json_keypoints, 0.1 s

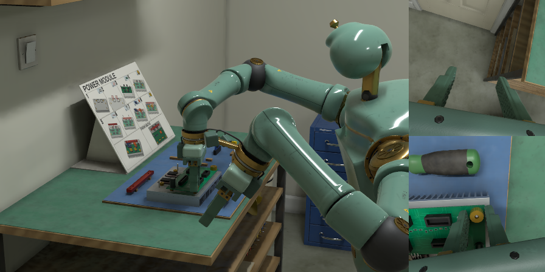R 567 -124 62, 0 0 -100, 10 100 0, 25. L 515 346 183, 53 -11 -84, -21 -98 0, 60. Camera 491 1568 702, 3 -96 -29, -100 -3 1
{"right": {"points": [567.0, -124.1, 181.9, 564.5, -145.9, 61.8, 568.9, -101.4, 62.0]}, "left": {"points": [450.8, 359.7, 284.0, 506.3, 307.1, 183.3, 523.4, 385.0, 183.5]}}

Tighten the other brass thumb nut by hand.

{"right": {"points": [566.9, -124.4, 181.9, 565.1, -146.5, 61.9, 567.9, -101.8, 61.9]}, "left": {"points": [450.7, 359.7, 284.1, 506.2, 307.1, 183.3, 523.3, 385.0, 183.6]}}
